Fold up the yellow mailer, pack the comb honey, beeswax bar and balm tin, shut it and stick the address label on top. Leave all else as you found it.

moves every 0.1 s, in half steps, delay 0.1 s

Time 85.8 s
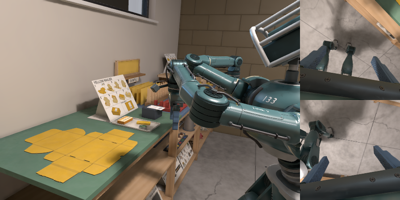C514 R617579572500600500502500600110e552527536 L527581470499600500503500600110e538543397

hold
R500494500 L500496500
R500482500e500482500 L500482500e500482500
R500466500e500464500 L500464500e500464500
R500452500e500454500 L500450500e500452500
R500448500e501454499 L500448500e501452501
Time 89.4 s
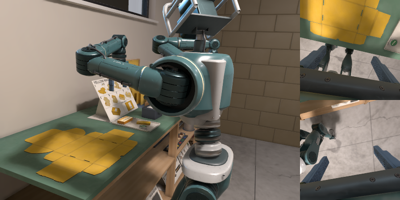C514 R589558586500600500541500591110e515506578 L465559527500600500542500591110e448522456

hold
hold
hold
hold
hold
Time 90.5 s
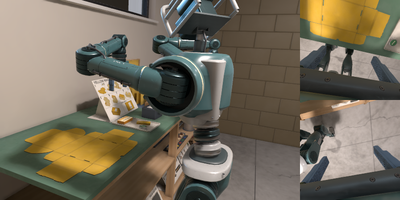C514 R589558586500600500541500591110e515506578 L466559527500600501542500591110e448522455

hold
hold
hold
hold
hold
hold
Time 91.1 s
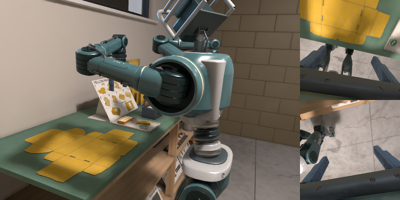C514 R589558586500600500541500591110e515506578 L466559527500600501542500591110e448522455

L497504494500500500460
L476524470500500500460e483494460
L454548444501500499460e469504428
L439560428503500497462
L439564425
L440562426
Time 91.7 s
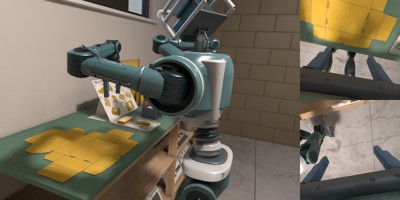C514 R589558586500600500541500591110e515506578 L458567517500600502542498591082e443524443

L442562427503500500500
L442562427
L440562426501500499500
L440562426
L440562426501500499500
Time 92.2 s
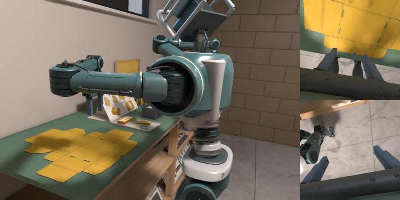C514 R589558586500600500541500591110e515506578 L442584498501600504542496591062e438535421

L442560427
L440560426503500500500
L440562426
L440562426501500499500
L442562427501500499500
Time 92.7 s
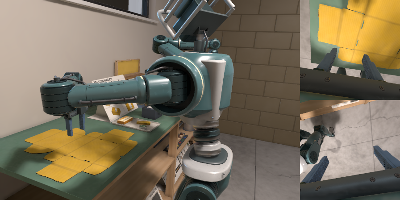C514 R589558586500600500541500591110e515506578 L426600479502600505542494590062e441543402

L442562427
L440562426503500500500
L443556432
L464536456
L487512485
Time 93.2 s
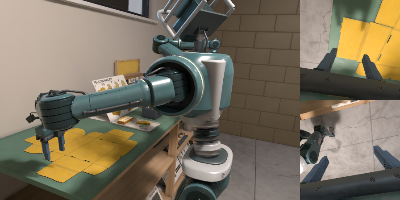C514 R589558586500600500541500591110e515506578 L411616460503600507542492590062e445549391

hold
hold
hold
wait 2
R500500500499500499500
R503498500498498496500
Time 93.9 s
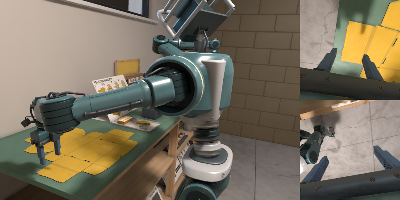C514 R589558586500600500541500591110e515506578 L409617458503600507542492590062e446549391

R504494498497498494500
R508492497497498492500
R508490497494496489500e492522503
R510488495492496488500e489526503
R511486497491496483500e487530502
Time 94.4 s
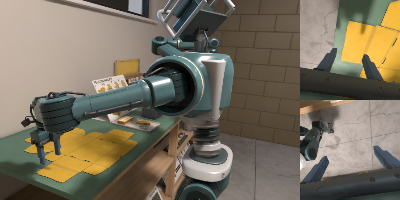C514 R591556585506600497539501592110e513508578 L409617458503600507542492590062e446549391

R513482495489494482500e486532501
R513478495489494479500e486538501
R513476495486494477500e484542499
R513472495485492475500e482548499
R511470497485492472500e484554499
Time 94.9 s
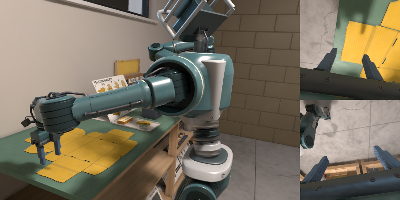C514 R594550584525596487534504594110e509520578 L409617458503600507542492590062e446549391

R510466495482492470500e483556495
R506462497479492467500e484562494
R503458497477492466500e488568495
R500454500477494463500e494568495
R494452500476494461500e497572492
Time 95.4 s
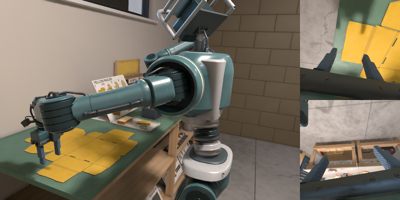C514 R596542583550583475529511595110e506533577 L409617458503600507542492590062e446549391

R487450502476492459500e498578487
R480450504474494457500e501582484
R473450505471494455500e508588483
R465448509470496453500e512588481
R457452512468496452500e517588478
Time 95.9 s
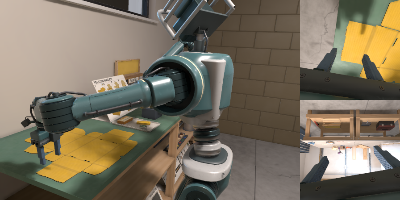C514 R592529584577551463530522593110e506553574 L409617458503600507542492590062e446549391

R447456514470496450500e524590473
R435462514469498448500e531592469
R427468514469500445500e537590466
R419478518468500443500e544590461
R412488519468500443500e551586460
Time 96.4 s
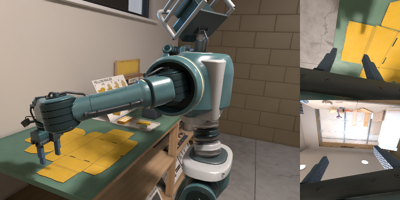C514 R578518587591500458540531586110e513577566 L409617458503600507542492590062e446549391

R405502518468500441500e558584455
R396516516469502439500e566580452 Le499494501
R393532513470502438500e574574449
R390546510473502435500e581566447
R381558505476500429500e588560448
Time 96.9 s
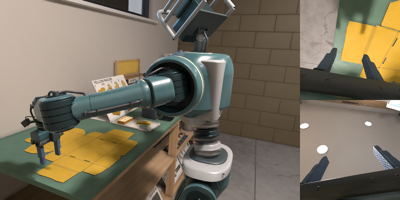C514 R552519592575442466557528577110e528598554 L409617458503600507542492590062e446548391

R358564500479496416500e599550458
R317564489487490399500e608536483
R285556480497484388500e606514524
R284548473502486394500e592492560
R302546476503492405500e578474580 L500500500
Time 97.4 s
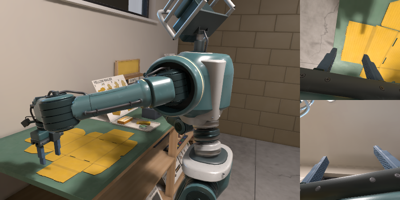C514 R511535591509402481560490579110e553609548 L409617458503600507542492590062e446549391

R327554485499504412500e570462589
R351566494496514418500e566454585
R375586500495520422500e561450575
R395606502497522424500e554448568
R412630501497522421500e548448560
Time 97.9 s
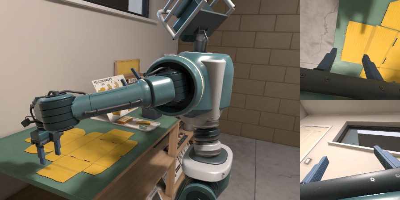C514 R468551588439422486541454579110e570600567 L409617458503600507542492590062e446548391

R432648497499518418500e541448553
R453660492499512415500e530448547
R473664491495506417500e519452542
R487656491489502420500e507460536
R495640490485502424500e496468531
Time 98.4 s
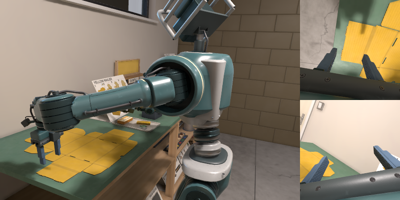C514 R452589586402482498509437577110e579587580 L409617458503600507542492590062e446548391

R501618490479502432500
R502598491473504437500
R500576494468510443500
R495554493467514448500e460492514
R494538489465516452500e454490515
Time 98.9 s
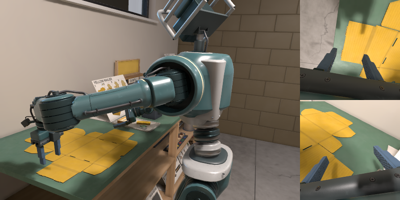C514 R451618584408540497479459589110e575582586 L409617458503600507542492590062e446548391

R493524490467518456500e451488512
R494516489468520457500e451488509
R498508487471520460500e451486509
R502500489474520460500e452486511
R507496490479520461500e457484509
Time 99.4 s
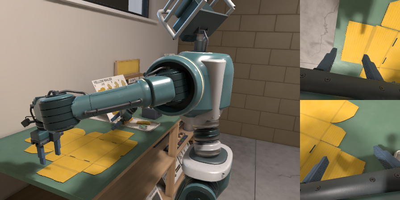C514 R449625581430571493485495599110e563579589 L409617458503600507542492590062e446548391

R509492490481520464500e458482507
R515490489486520465500e461480507
R520490493489520465500e464480507
R521490495490520466500e465480506
R524488498492520468500e469480504
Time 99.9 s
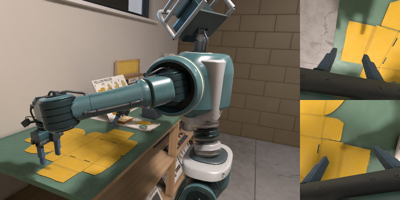C514 R453623578455589491505513599110e552574591 L409617458503600507542492590062e446549391

R525488499493520469500e472480504
R526488502496520472500e476480505
R524490503497518473500e478482504
R524490503498516476500e480482504
R523490505499516477500e483484504
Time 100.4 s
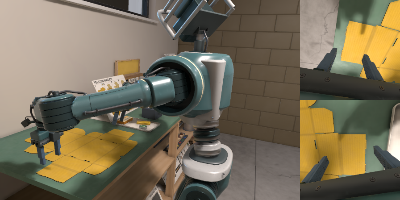C514 R459620578478597491526514595110e545569592 L409617458503600507542492590062e446548391

R523492505499514480500e486486503
R517490505501512484500e487488502
R516492504501510487500e490490502
R511494502501508490500e492492500
R509496502501506493500
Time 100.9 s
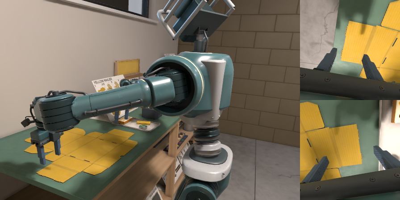C514 R465618579494600493540509591110e542565593 L409617458503600507542492590062e446549391

hold
R501500501500500497500
hold
R500500500
hold
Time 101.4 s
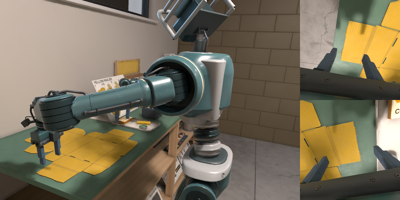C514 R465617579497600493542508591110e541565593 L409617458503600507542492590062e446548391

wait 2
R500512500500500500460 L501512501
R500524497500500500460 L502524504
R500532497500500500460 L503532506
R499530499501500501465 L503530506
R500530497 L503530506
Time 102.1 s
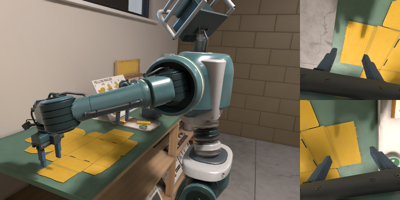C514 R465621579497600493542508590088e541566592 L410621459503600507542492590062e446550392

R500530497 L502530507
R500530497 L500530506499500499500
R499530499 L502530504
R500532497 L502530504
R500532500 L503532503
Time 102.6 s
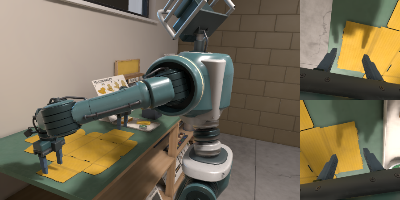C514 R465629578497600494542507591062e541569591 L410629461504600507542493590062e445554395

R500532500 L500532500
R500530500 L500530500
R499520499 L500520500
R499512499
R499512499497500500500 L500510500501500499500
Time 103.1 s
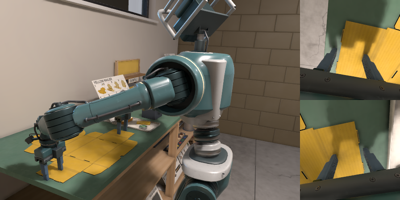C514 R465635578497600494542507590062e541572589 L410635461503600506542493590062e446557396

hold
L501510501
R495506493 L505506507
R494502486 L508502512
R492500482 L509502517
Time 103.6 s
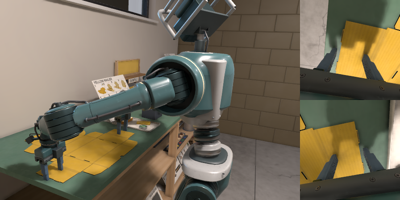C514 R465635578497600495542506590063e540572589 L410635461502600506542493591063e446557396

R492500482 L509500519
R494494489 L506494514
R495486490 L508486512
R494476489 L506476514
R492470485 L508470515e494482500
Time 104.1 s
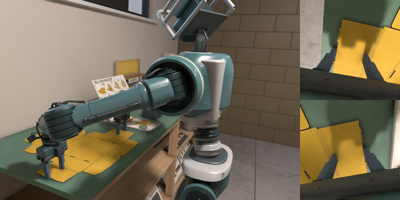C514 R464634576497600495543506590064e540572589 L411634462503600505542494591064e445557397

R491464481 L509464522
R488460475 L511460526
R485458470 L514458532
R486464468 L514462532
R494480489494500503500 L505478513
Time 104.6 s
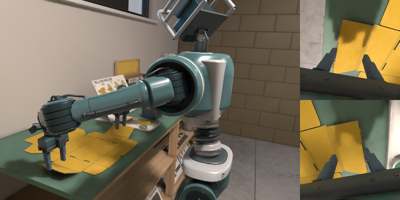C514 R463624573498600495543505590064e538569590 L413624465503600505542494591064e444552397

R506502514e517492511 L494500486506500497500
R514532529 L486532471506500497500
R517552532 L486554468
R511560518 L492560482
R502550507 L498550496
